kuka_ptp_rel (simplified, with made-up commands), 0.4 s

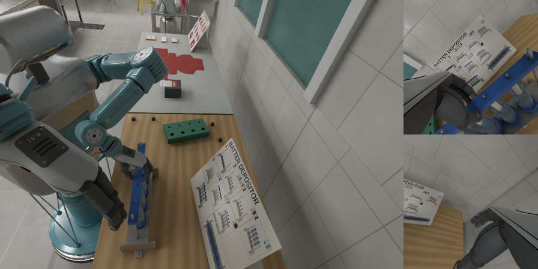R joints 120 31 -50 73 66 -114 32, 553 -250 542, 0 0 -100, 100 0 0, 96, tips 15 -12 123, 21 106 124, 4 106 125. L joints 123 -2 -108 107 82 -94 138, 435 -10 220, 2 1 -100, -85 -52 -3, 22, tips 15 -29 124, 24 -66 125, 7 -66 125. Torso joints 263. Base. Camera 750 -346 856, -23 69 -69, 91 41 11

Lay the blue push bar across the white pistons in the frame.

R: PTP_REL {A1 0.01, A2 -0.02, A3 -0.02, A4 -0.07, A5 -0.02, A6 0.03, A7 -0.04}
L: PTP_REL {A1 -0.24, A2 -0.09, A3 -0.23, A4 -0.03, A5 -0.24, A6 0.14, A7 0.15}
L: GRIP(7.9)
L: SET_thumb({thumb_x -1.9, thumb_y 18.2, thumb_z 8.1})
L: SET_index({index_x 1.2, index_y -9.5, index_z 3.3})
L: SET_middle({middle_x 0.9, middle_y -8.4, middle_z 4.0})
